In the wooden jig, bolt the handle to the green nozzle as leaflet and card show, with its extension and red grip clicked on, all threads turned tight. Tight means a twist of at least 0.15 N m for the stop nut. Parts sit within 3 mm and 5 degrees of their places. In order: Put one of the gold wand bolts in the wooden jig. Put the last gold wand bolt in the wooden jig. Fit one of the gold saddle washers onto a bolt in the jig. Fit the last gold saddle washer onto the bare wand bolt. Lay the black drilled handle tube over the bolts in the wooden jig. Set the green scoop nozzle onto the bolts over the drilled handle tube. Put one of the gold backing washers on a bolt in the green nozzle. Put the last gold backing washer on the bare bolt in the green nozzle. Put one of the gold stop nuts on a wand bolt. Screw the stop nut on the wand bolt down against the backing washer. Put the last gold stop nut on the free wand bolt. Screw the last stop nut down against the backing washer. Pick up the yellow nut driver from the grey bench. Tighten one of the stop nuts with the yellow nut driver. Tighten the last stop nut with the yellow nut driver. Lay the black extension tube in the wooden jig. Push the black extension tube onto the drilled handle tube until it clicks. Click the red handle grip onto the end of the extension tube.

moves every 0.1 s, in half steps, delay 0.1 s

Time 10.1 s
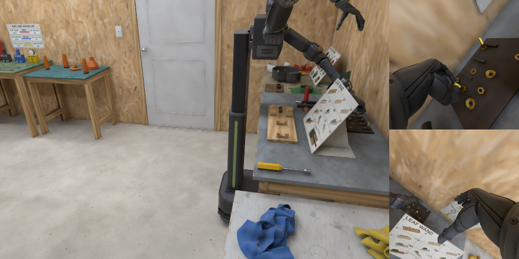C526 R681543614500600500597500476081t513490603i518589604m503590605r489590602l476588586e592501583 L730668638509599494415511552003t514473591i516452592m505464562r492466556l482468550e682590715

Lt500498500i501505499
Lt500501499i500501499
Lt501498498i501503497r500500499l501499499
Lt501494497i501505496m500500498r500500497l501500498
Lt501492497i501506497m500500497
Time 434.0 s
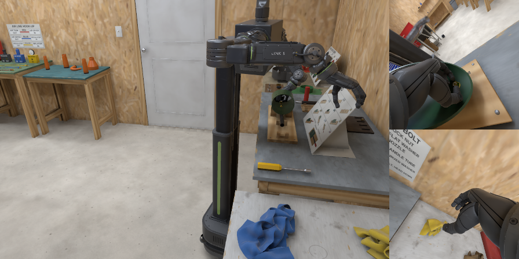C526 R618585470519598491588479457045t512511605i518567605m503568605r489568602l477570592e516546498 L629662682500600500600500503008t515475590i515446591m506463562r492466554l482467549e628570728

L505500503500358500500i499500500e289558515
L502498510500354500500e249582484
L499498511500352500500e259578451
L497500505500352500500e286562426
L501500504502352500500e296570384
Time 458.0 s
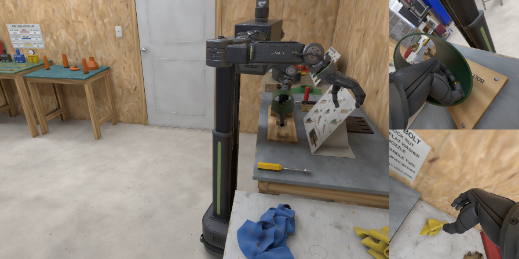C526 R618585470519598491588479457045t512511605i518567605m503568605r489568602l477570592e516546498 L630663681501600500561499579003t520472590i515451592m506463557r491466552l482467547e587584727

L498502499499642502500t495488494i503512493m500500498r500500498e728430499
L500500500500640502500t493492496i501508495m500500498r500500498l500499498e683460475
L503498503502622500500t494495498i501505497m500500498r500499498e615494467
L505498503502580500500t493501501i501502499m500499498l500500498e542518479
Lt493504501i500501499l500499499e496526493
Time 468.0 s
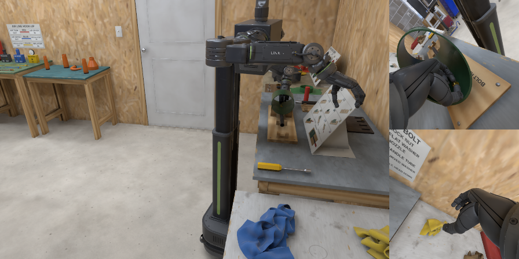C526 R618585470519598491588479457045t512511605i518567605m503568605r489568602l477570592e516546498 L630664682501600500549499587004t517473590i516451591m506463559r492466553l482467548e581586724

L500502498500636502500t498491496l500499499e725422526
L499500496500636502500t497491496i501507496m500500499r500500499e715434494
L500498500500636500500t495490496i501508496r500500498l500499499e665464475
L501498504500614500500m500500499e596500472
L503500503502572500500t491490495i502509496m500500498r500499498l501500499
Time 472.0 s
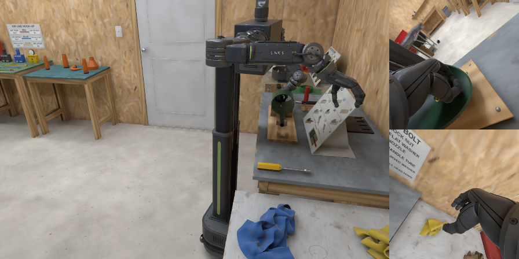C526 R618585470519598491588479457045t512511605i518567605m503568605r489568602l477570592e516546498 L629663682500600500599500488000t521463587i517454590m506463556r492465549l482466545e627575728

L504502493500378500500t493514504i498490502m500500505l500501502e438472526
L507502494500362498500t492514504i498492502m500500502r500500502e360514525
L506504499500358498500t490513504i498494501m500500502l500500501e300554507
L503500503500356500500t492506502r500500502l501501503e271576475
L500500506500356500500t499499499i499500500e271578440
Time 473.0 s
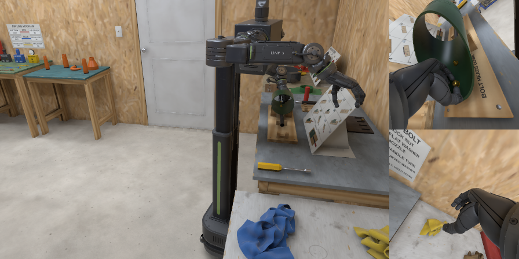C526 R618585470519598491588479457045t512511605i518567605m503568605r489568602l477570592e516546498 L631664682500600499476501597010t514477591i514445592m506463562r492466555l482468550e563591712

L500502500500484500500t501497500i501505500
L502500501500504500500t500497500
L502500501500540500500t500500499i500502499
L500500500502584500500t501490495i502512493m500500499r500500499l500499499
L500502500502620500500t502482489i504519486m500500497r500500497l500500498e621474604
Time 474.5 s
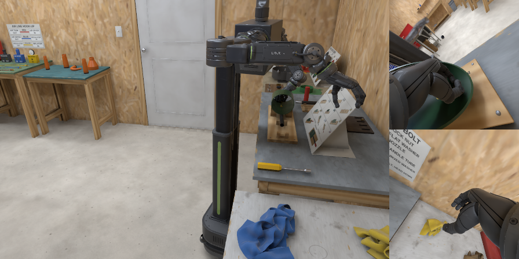C526 R618585470519598491588479457045t512511605i518567605m503568605r489568602l477570592e516546498 L629663682500600500600500491000t524466588i516455591m506463555r492466549l483467545e629572728

Lt498507502i500498500
Lt498506502i500498500
Lt499507502i500497499
Lt499503500
Lt499500500i500497500
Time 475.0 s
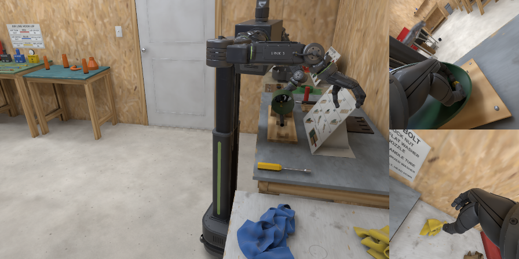C526 R618585470519598491588479457045t512511605i518567605m503568605r489568602l477570592e516546498 L630663682500600500599500489006t522475590i515450591m506463556r492466551l482467546e632571727

Li499497501
Le490510500
Le482514502
L496502501500486500500e473512507
L494502501500444500500t500501500e481480513
L494502501500402500500e492446516
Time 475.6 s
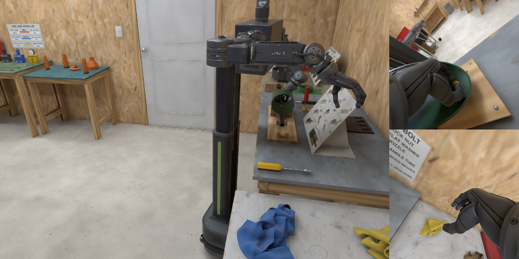C526 R618585470519598491588479457045t512511605i518567605m503568605r489568602l477570592e516546498 L630663682500600500600500491005t521474590i515449591m506463556r492466551l482467546e630572727

L498502499498378500500e439466528
L503502497500372500500e353524529
L505500503500368500500e268578511
L500500508500362500500i500500501e248586480
L496500509502358500500t500499500i500501500e272568454
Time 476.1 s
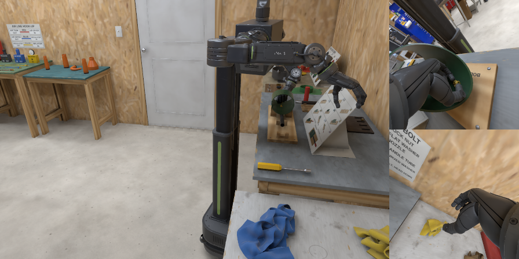C526 R619585470518598491588479457045t512511605i518567605m503568605r489568602l477570592e516546498 L630664681500600500575501566007t521475590i515447591m506463556r492466551l482467546e610572732

L500500506502356500500t498500501i500499500m500500503r500500502l500500501e286564419
L503500505502356500500t496500501m500500504r500500503e287584366
L503500503500360498500t493498501i500502500m499500506r499500505l500500504e306588332
L499502502500400500500t495495500i501505500
L496502501500450500500
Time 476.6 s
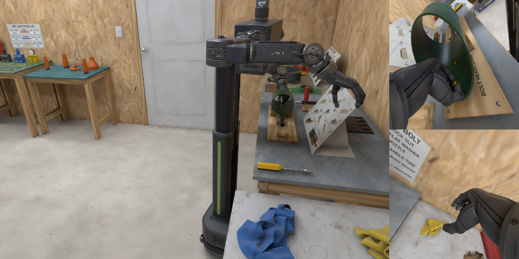C526 R618585470519598491588479457045t512511605i518567605m503568605r489568602l477570592e516546498 L631664682500600500482500598007t517474590i515447592m506463560r492466554l482467548e563589713

L499500502500488500500t500497498i501503498
L500502502500510500500t502488493i502512492m500500498r500500498l500500498e503506497
L502502501500548500500t504480487i504518486l501500498e537508524
L502502500500592500500t503482489i504518487m500500497r500500497
L502500500500624500500t503480488i505519486m500500497l501499498e627474606
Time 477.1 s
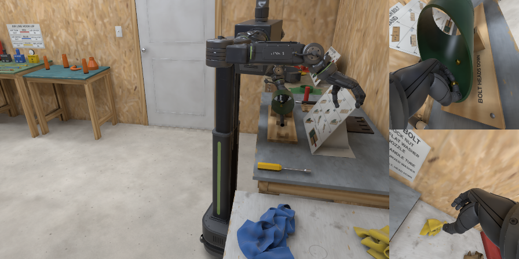C526 R618585470519598491588479457045t512511605i518567605m503568605r489568602l477570592e516546498 L630664682500600500469500595003t515472590i515449592m505463561r491466554l482467549e558593706

L500500500500638500500t502481489i504518488r500500498e668442627
L498500500500642500500t500483490i504516489m500500497r500500498l500500498e696424616
L498502499500644502500t498484491i504515490r500500498l500500498e713422587
L496502501500644502500t496486492i503514491m500500497r500500498e727418553
L498502499499644502500t496488493i503511493r500500498l500500498e737422515
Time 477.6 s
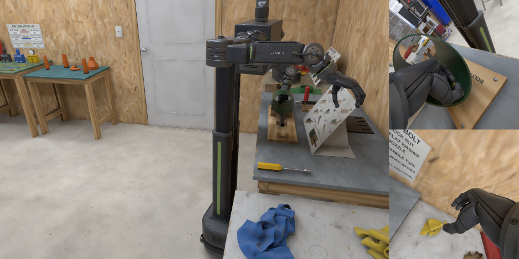C526 R618585470519598491588479457045t512511605i518567605m503568605r489568602l477570592e516546498 L630664682501600500562499579000t520470590i515452591m505463557r491466551l482467546e591582728

L502500501500644502500t497494498i502509497m500500498r500500498e712442484
L505500505500636502500t497496499i501507498l500500499e653478468
L508500508502592501500t497499501i501503500m501500500r500499500e588496472
L508502506500540500500t495507503i499496502m500500504r500500503l501501502
L505502505500508500500t494513505i498491503l500500504
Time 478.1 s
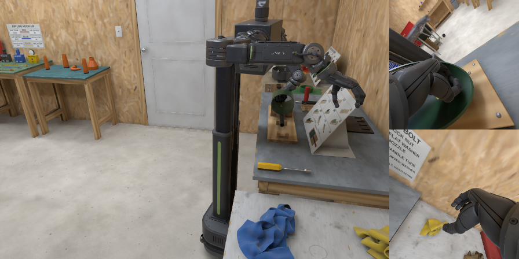C526 R618585470519598491588479457045t512511605i518567605m503568605r489568602l477570592e516546498 L628663682500600500600500492000t522462587i516456589m505463554r492466549l482467544e630572727

L505502503t494516505i498490503m500501506l500500504
Lt492518506i498488504m500500502r500500502l500500503
Lt491520505i498487504m500500502
L506504499500500498500t489522505i497486505m500500502r500500502l500500501
L506504499t488525504i497484505m500500502r500500502l500500501
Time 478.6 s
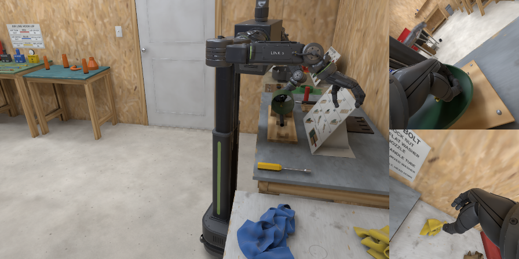C526 R618585470519598491588479457045t512511605i518567605m503568605r489568602l477570592e516546498 L628663682499600500599501489000t521463587i516454588m505464560r492467553l482467549e632571727

Lt488523503i498486504m500500502l500500501
Lt495513502i499494502
Lt501503501i500498501
L500506500500496500500t503497501i500499501
L502498500500486500500t503495500i500499500
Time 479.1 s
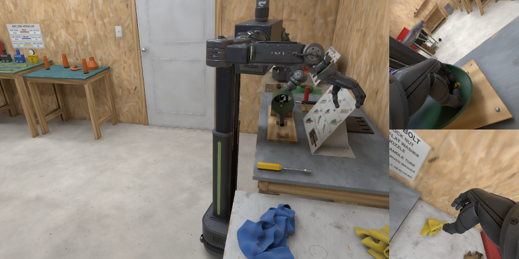C526 R618585470519598491588479457045t512511605i518567605m503568605r489568602l477570592e516546498 L629663682500600500599500489012t512480590i515447591m505464562r492467555l482467550e633570727

L502490500498464500500t502496498i501507497m500499499
L500484498498428500500t502488494i503515492m500500498r500500498l501500498
L499482496497394503500t501486493i503516491m500500497
L501482496499372502500t500501502i499493503m500500501r500500501l500500501
L508486500500372500500t500506503l500500501
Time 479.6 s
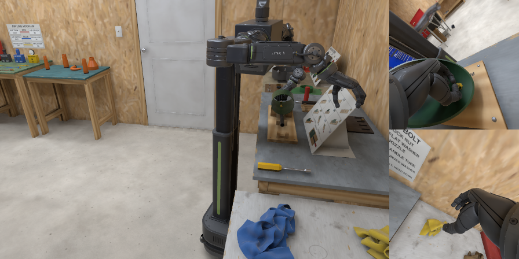C526 R618585470519598491588479457045t512511605i518567605m503568605r489568602l477570592e516546498 L629661681499600499597501524000t515469586i517458585m505464560r492467554l482467548e639558726

L512492507503398497500t500507503
L509496512503426497500t500504502l500500501
L502496510501448498500
L499496504502456500500
L499496502500458500500
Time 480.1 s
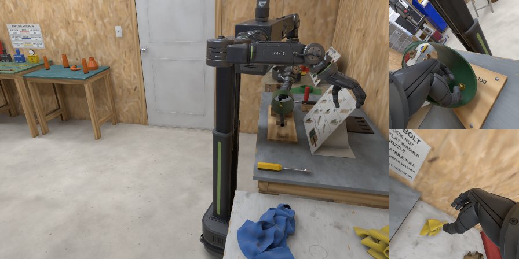C526 R618585470519598491588479457045t512511605i518567605m503568605r489568602l477570592e516546498 L630658681500600499558500581008t515475591i515446591m505463562r492467556l482467550e644545723

L500496502500458500500
L500494502500458500500
L500494502500460500500
L498496500500460500500
L498496500500460498500
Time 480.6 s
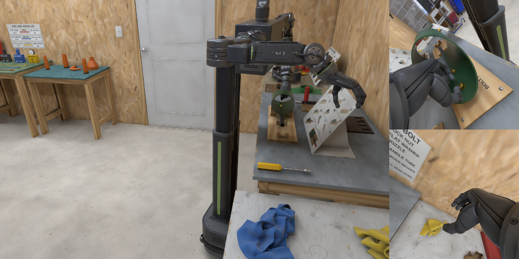C526 R618585470519598491588479457045t512511605i518567605m503568605r489568602l477570592e516546498 L631657682500600500530500595008t515475591i515446591m505463562r492467556l482467550e635544728

L498496500500458498500
L498496499498458500500
L498496499498460500500
L498496499498470500500
hold
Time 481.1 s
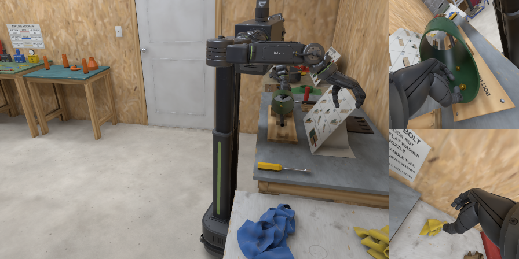C526 R618585470519598491588479457045t512511605i518567605m503568605r489568602l477570592e516546498 L631656682500600500500500600008t515475591i515446591m505463562r492467556l482467550e622545733

hold
hold
hold
hold
hold
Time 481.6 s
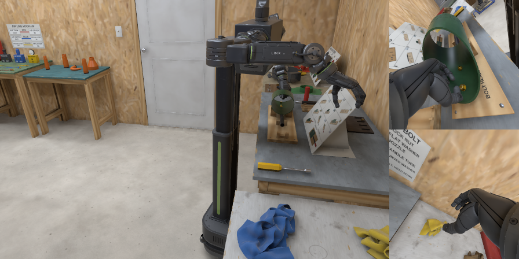C526 R618585470519598491588479457045t512511605i518567605m503568605r489568602l477570592e516546498 L631656682500600500493500600008t515475591i515446591m505463562r492467556l482467550e618546734

L500500500
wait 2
L502474501
L511450501500500502500t499502499i499497500e485458498
L545438507503500514500e518442489
L585444512505500530500t500502500
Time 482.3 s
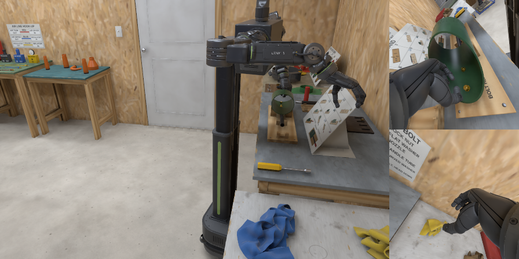C526 R618585470519598491588479457045t512511605i518567605m503568605r489568602l477570592e516546498 L632651682500600500493500600010t514476590i515445591m505463562r492467556l482467550e617543733

L622462517508498539500
L646478517511494543500
L657488517512488538500
L658494512515484533500
L655498503515478525500
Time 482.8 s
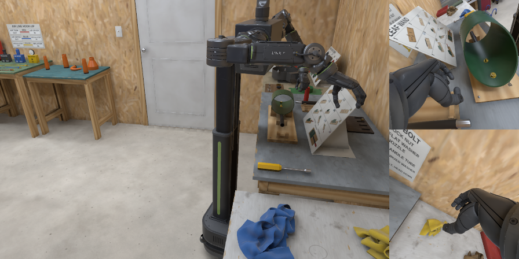C526 R618585470518598491588479457045t512511605i518567605m503568605r489568602l477570592e516546498 L659644685472596506490492599012t515478591i514443591m505463562r492467556l482467550e631541729

L653506495517474520500
L652512483517468512500
L650520473520464507500
L647526463521460501500
L643530454521456495500
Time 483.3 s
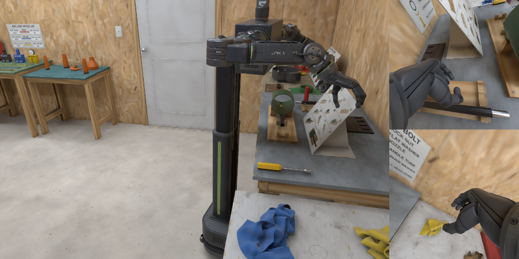C526 R618585470519598491588479457045t512511605i518567605m503568605r489568602l477570592e516546498 L691647683458590509472477593012t515478591i514443591m505463562r492467556l482467550e645561722

L637532445521452486500
L632534436522446480500
L621536424521442476500
L611538415520438472500
L592536405518434467500e538522439
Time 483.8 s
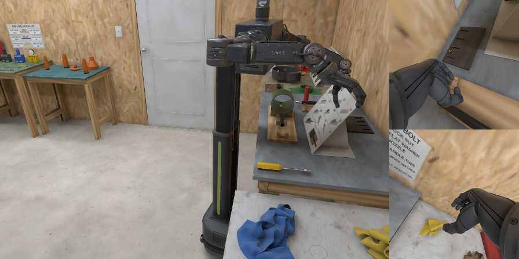C526 R618585470519598491588479457045t512511605i518567605m503568605r489568602l477570592e516545499 L720654670462592508437468571012t515478591i514443591m505463562r492467556l482467550e657576706

L573534397516434463500e534516444
L553530392511434462500
L537530392505436462500
L527532394501436461500
L523534402499438461500
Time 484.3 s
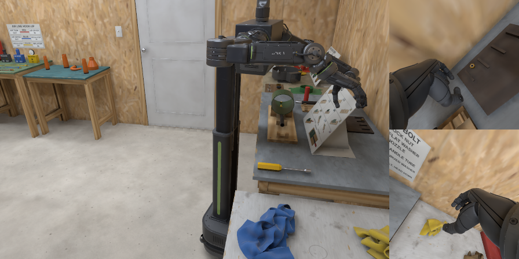C526 R618585470519598491588479457045t512511605i518567605m503568605r489568602l477570592e516546499 L734662648482598504406482528012t515478591i514443591m505463562r492467556l482467550e664581693

L516544424498452467500
L510550448499468478500
L504540474499484486500
hold
hold
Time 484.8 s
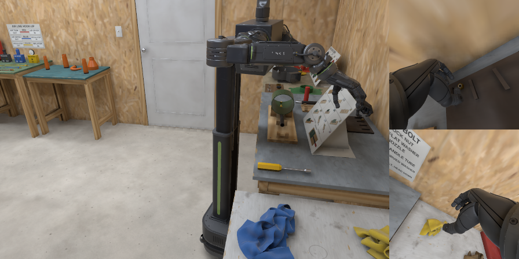C526 R618585470519598491588479457045t512511605i518567605m503568605r489568602l477570592e516546499 L738671635499600500400499500012t515478591i514443591m505463562r492467556l482467550e665591681

hold
L498500500500500500500
hold
hold
L498500500
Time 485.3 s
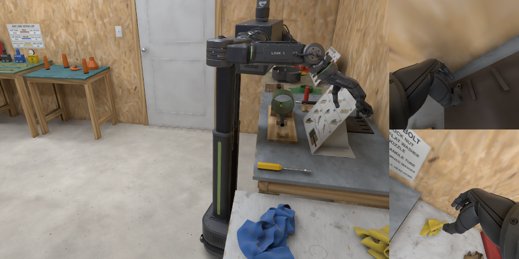C526 R618585470519598491588479457045t512511605i518567605m503568605r489568602l477570592e516546499 L738672635500600500400500500012t515478591i514443591m505463562r492467556l482467550e664592680

L497504503500498500500
L497508503
L497510503500496500500
L496512501
L498512500
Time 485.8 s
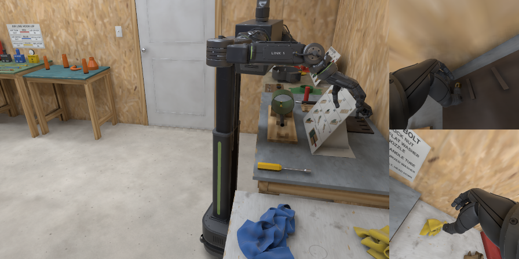C526 R618585470519598491588479457045t512511605i518567605m503568605r489568602l477570592e516546499 L737673635500600500400500498012t515478591i514443591m505463562r492467556l482467550e664592679

L498512500
L499512502
L499512502
L498512500
L498508500
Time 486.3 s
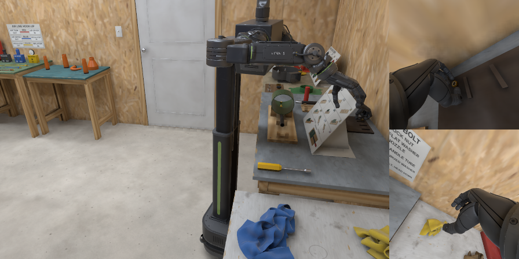C526 R618585470519598491588479457045t512511605i518567605m503568605r489568602l477570592e516546499 L737676635500600500400500498012t515478591i514443591m505463562r492467556l482467550e664594677

L499498502
L499498502
Li500501501
hold
hold
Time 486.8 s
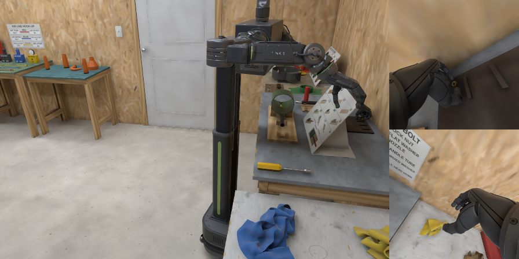C526 R618585470519598491588479457045t512511605i518567605m503568605r489568602l477570592e516546499 L738676635500600500400500498012t515478591i514444591m505463562r492467556l482467550e664594677

hold
Lt500498500i500502501
L498500500t500495500i501505500
hold
Li501505500
Lt500498500i500505500
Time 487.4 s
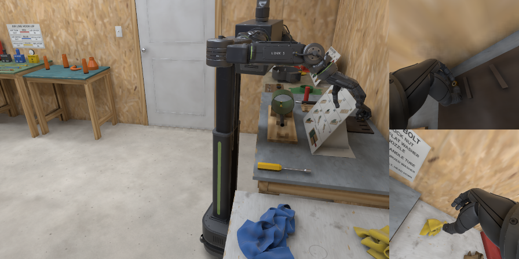C526 R618585470519598491588479457045t512511605i518567605m503568605r489568602l477570592e516546499 L737676635500600500400500498006t515474591i515448592m505463562r492467556l482467550e664594677

Li500505500
Lt500501499i500501499l500500499
Lt500498498i500502498m500500499r500499498l500500498
Lt501495497i501504497m500500497r500500497l501500498
L499500502l501499498
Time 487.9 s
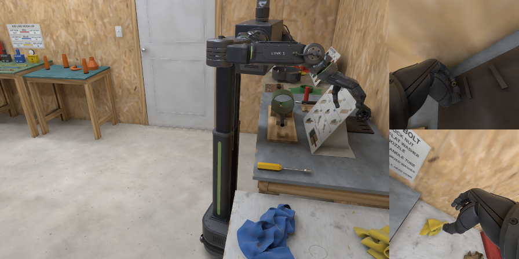C526 R618585470519598491588479457045t512511605i518567605m503568605r489568602l477570592e516546499 L737676635500600500400500498004t514474590i515451591m505463562r492466555l482467550e664594677

Lt501494498i501506498m500500497r500500498l501499498
Lm500500497r500500498l501500498
Lr500500498l500500498
Lm500500497r500500498l500500498
Lr500500498l500500498
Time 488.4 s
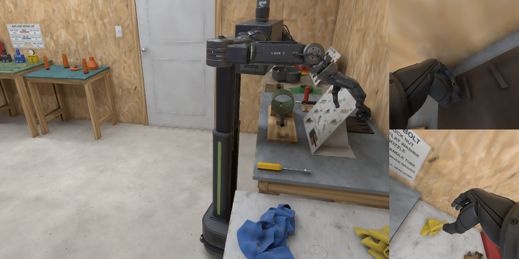C526 R618585470519598491588479457045t512511605i518567605m503568605r489568602l477570592e516546499 L737676635500600500400500498003t515473590i515451591m506463557r492466551l483467546e664594677

L499492502
L499478502m500500498r500500498l500499498
L499466511
L498460532498502500500
L496464557495504503500i501506497m500499499r500499499l500499499
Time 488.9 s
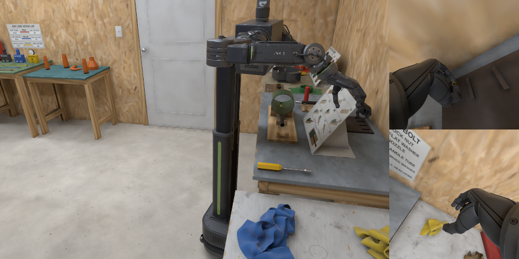C526 R618585470519598491588479457045t512511605i518567605m503568605r489568602l477570592e516546499 L737673636500600500400500498003t515473590i515452592m506463554r492466548l482466544e664593679

L494474584493504504500
L494484598491504504500
L491488605491502504500
L488482602491502504500r499499499
L478466594493502504500
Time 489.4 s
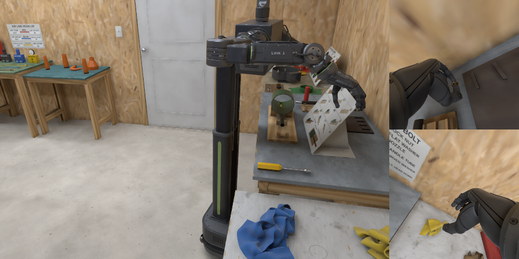C526 R618585470519598491588479457045t512511605i518567605m503568605r489568602l477570592e516546499 L736668654497600495400497500004t515473590i515452591m506462553r492465548l482465543e661587693

L468448580493502504500
L462430561495502503500
L455418542495502503500
L453410526497502503500
L450406515497502503500
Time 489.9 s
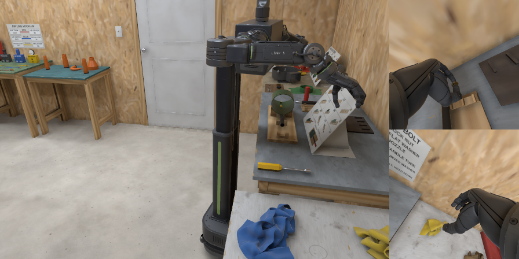C526 R618585470519598491588479457045t512511605i518567605m503568605r489568602l477570592e516546499 L729655668495599490400495502004t515473590i515452591m506462553r491465547l482465543e655576709

L450406504
L451406496
L452406489
L453406485
L454404481
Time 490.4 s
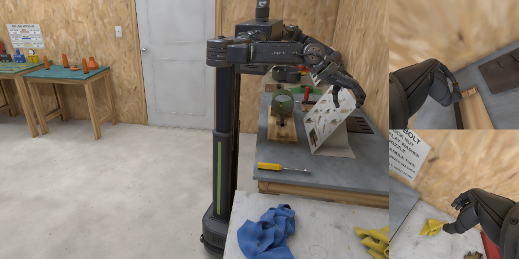C526 R618585470519598491588479457045t512511605i518567605m503568605r489568602l477570592e516546499 L719636668495599490400495502004t515473590i515452591m506462553r491465547l482465543e647562720

L459404475502500500500
L463404468
L469408458504498499500
L479412448504498499500
L490420436506498499500
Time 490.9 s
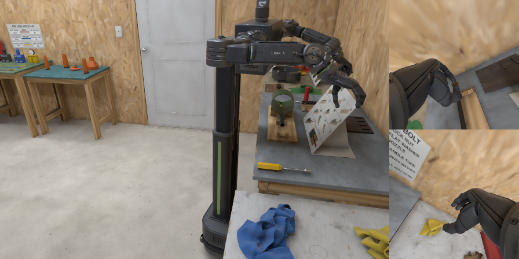C526 R618585470519598491588479457045t512511605i518567605m503568605r489568602l477570592e516546499 L712616662496600491400496502004t515473590i515452591m506462553r491465547l482465543e643554724

L502432423506498499500
L512442415508498498500e567536446
L521452410507498496500e576534432
L526458407507498496500e578512425
L527464409507498496500e578470423
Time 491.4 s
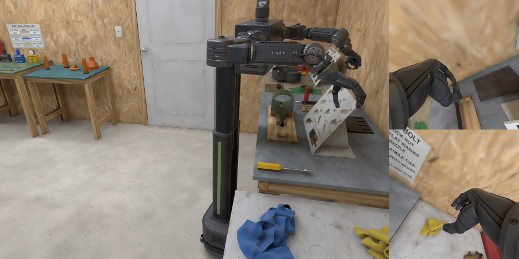C526 R618585470518598491588479457045t512511605i518567605m503568605r489568602l477570592e516546498 L714602645497600496400497500004t515473590i515452591m506462553r491465547l482465543e653560716

L522466424509496494500e566444432
L514476455
hold
hold
hold
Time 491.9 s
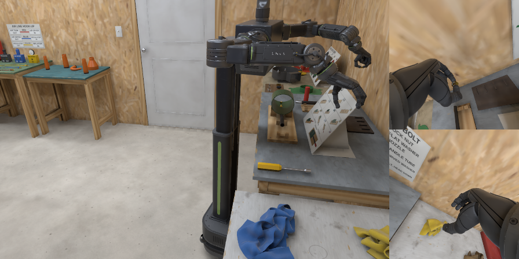C526 R618585469519598491588479457045t512511605i518567605m503568605r489568602l477570592e516546499 L718598633500600500400500498004t515473590i515452592m506462553r491465547l482465543e665554704

hold
hold
B496503502
B488510508
B477518514
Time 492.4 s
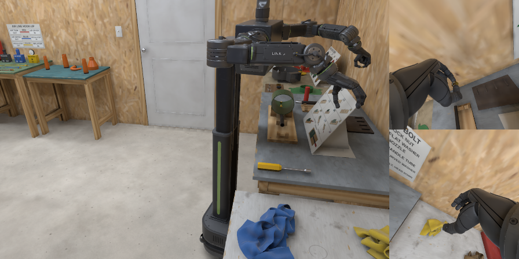C526 R619586470518598491588480457045t512511605i518567605m503568605r489568602l477570592e516546499 L717598634500600501400500497004t515473590i515452592m506462553r491465547l482465543e664553704

B468525520
B460530525
Lt499494498i501507496r500499500 B454535528
B450538530
B449538531
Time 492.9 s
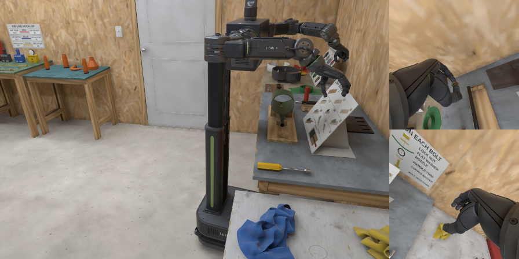C526 R619585500519598492591479465045t512511605i518567605m503568605r489568602l477570592e514546516 L703597671500600500401500489004t514473590i515452591m506462553r491464547l482465543e646553733

B450537531
B454535528
B460531525
B467525520
B476518515
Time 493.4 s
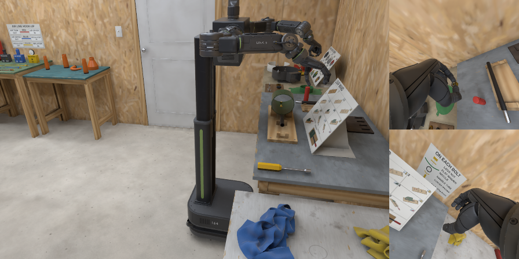C526 R616584534520598494595479475045t512511605i518567605m503568605r489568602l477570592e511546539 L682597713500600500402500478004t514473590i515452591m506462553r491464547l482465543e619553768

B487510508
hold
hold
hold
hold
